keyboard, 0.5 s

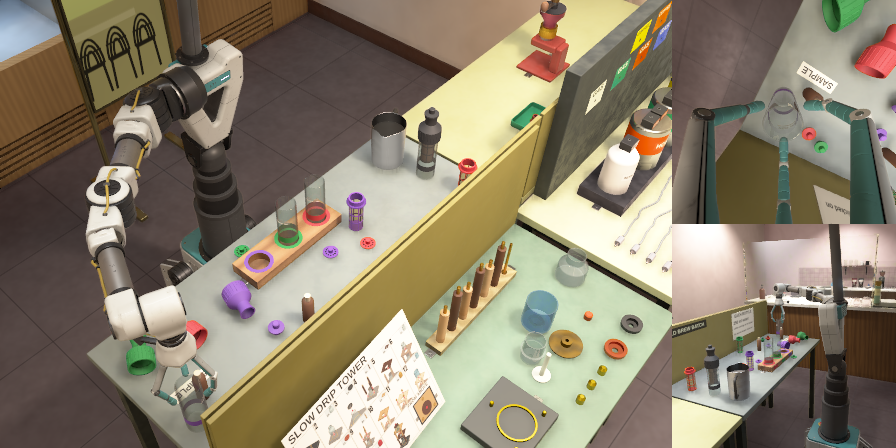R -337 1397 810, 0 100 0, 67 0 74, 69, tips 0 -40 200, 35 20 200, -36 20 199. Base. Camera 1546, -1 73 68, 100 1 0

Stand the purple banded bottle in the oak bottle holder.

> a1 f14 x31 thumb 0 15 -3 index -18 -10 -4 middle 18 -10 -4
